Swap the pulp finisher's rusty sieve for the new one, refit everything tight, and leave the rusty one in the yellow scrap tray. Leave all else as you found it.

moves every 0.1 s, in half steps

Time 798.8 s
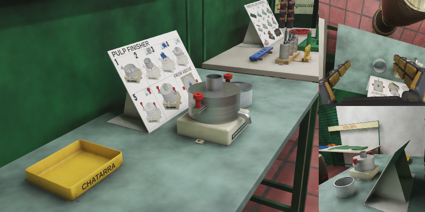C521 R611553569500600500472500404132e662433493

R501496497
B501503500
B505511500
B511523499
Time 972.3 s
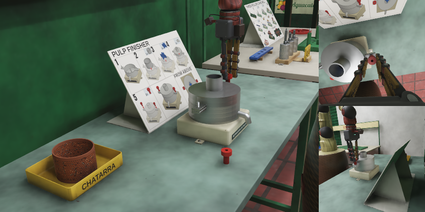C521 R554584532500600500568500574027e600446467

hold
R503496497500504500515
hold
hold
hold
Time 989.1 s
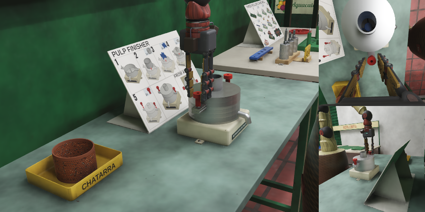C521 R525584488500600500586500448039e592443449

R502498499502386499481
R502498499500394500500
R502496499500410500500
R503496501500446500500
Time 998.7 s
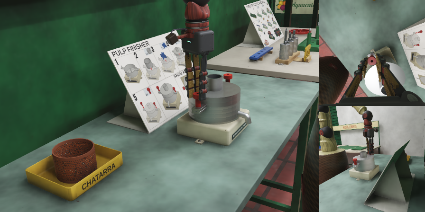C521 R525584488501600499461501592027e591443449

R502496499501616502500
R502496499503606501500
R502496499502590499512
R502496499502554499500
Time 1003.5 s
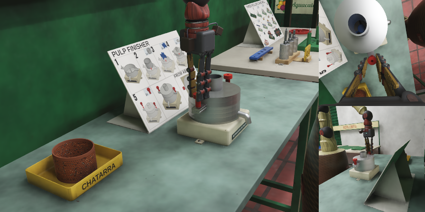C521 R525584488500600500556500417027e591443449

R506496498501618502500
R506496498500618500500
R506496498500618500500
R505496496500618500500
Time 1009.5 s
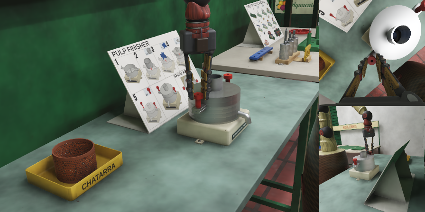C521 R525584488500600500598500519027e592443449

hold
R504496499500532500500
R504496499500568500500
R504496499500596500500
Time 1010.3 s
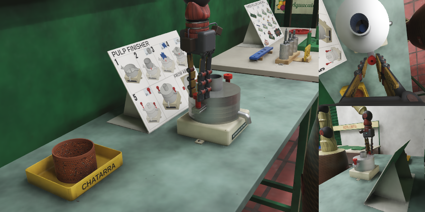C521 R525584488500600500568500427027e592443449

R504496499500618500500
R504496499500618500500
R504496499500618500500
R504496499500618500500
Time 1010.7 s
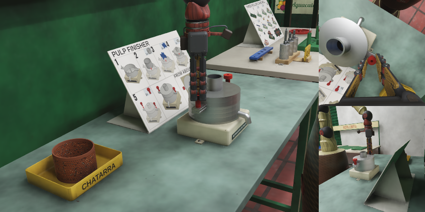C521 R525584488500600500482500402027e592443449

R504496499501618502500
R504496499501618502500
R504496499500618500500
R502496499498618501500
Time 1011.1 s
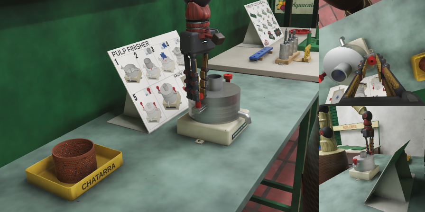C521 R525584488500600500421500438027e592443449

R502496499498618501500
R502496499501616502500
R502496499501616502500
R502496499501616502500
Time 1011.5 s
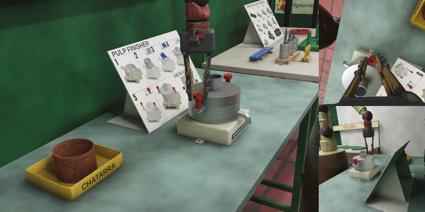C521 R525584488500600500401500517027e591443449

R504494499499614503500
R504494499501598502500
R504494499500580500500
R504494499500580500500
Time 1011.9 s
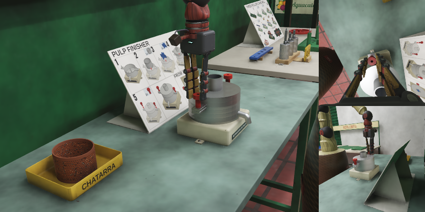C521 R525584488500600500439500579027e592443449

R504494501501586502500
R506494500501588502500
R506494500500586500500
R504496499500574500500
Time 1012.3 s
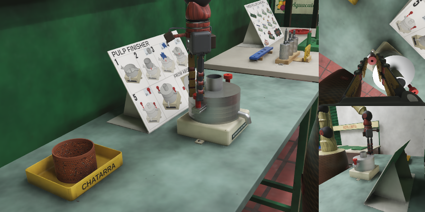C521 R525584488500600500493500600028e592443449

R502496499500560500500
R504496501500538500500
hold
R506496498
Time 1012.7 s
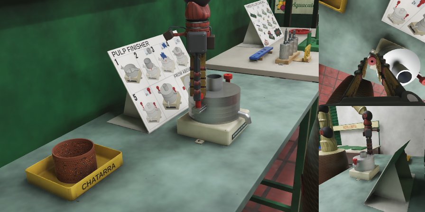C521 R525584488500600500515500599027e592443449

hold
R506496498502502499515
hold
hold
R506496498499500498500
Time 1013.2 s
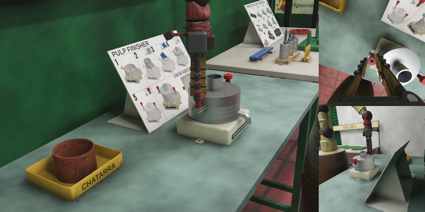C521 R525584488499600500516500599029e592443448

hold
hold
hold
hold
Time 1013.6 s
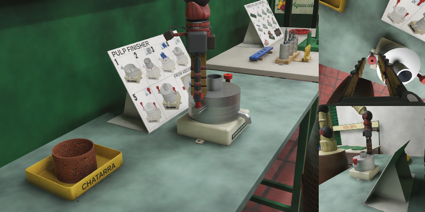C521 R525584488500600500516500599042e592443449

hold
R502484499
R502468499500500500540
R504440499501500502540
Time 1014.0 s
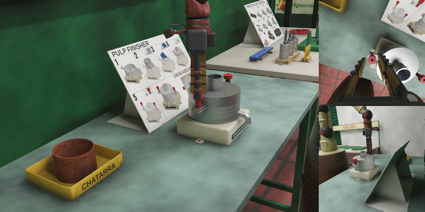C521 R525582488500600500516500599042e593442448

R508418498500498500540
R518396490500492500540
R530390482500488500540
R549394468500486500540
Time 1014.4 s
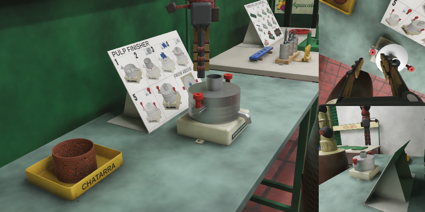C521 R528563486499600500511500599062e605436441

R564408457499486498540
R571432452499488498540
R570454455499490498540
R554474466497494499540
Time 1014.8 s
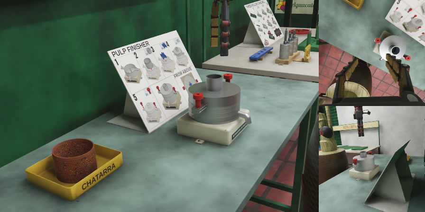C521 R541548477499600501503499600098e623432430

R535486478497498499535
R516494491
hold
R502498499499500498500
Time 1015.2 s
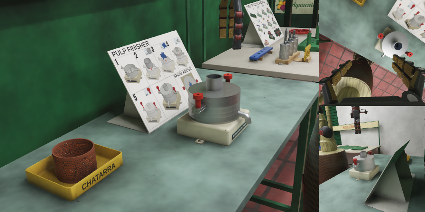C521 R545546474499600500502500600128e628432427

hold
hold
hold
hold
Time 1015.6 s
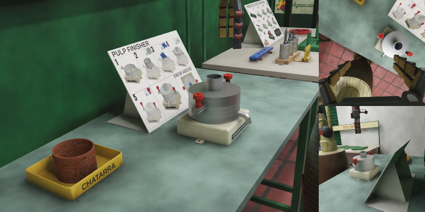C521 R545546474500600500502500600132e628432427

R503498501
hold
hold
hold
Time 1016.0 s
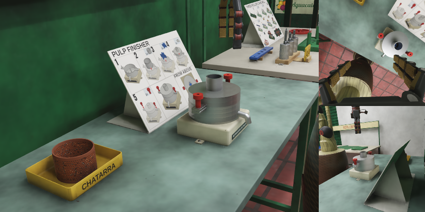C521 R545546474500600500502500600132e627432427

hold
hold
hold
hold
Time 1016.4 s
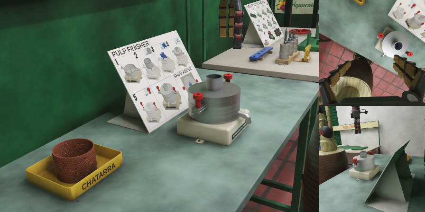C521 R545546474500600500502500600132e628432427

done
